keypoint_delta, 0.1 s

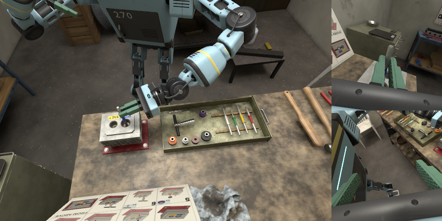R -334 339 703, 83 55 -9, -21 16 -96, 110. L -179 529 339, -92 12 -37, -37 1 93, 9. Base. Camera 720, -4 84 54, 100 5 0

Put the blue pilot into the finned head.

R500499499 L501521500505509491499510508 B500500500
